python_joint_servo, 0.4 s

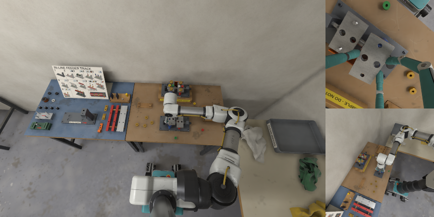R joints 76 30 -96 114 73 -84 -10, 484 -23 127, 0 0 -100, -11 99 0, 45, tips 0 -50 200, 15 10 200, -16 9 201. Torso joints 487. Base. Camera 42 -2 1172, 45 3 -89, 5 -100 0
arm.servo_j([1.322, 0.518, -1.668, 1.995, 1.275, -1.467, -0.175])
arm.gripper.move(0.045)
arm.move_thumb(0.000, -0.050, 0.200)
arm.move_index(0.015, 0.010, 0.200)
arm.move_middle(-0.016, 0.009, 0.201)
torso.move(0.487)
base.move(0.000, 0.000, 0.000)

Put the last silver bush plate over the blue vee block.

arm.servo_j([1.305, 0.494, -1.661, 1.974, 1.264, -1.471, -0.070])
arm.gripper.move(0.030)
arm.move_thumb(0.000, -0.032, 0.198)
arm.move_index(0.008, -0.003, 0.197)
arm.move_middle(-0.010, -0.003, 0.197)
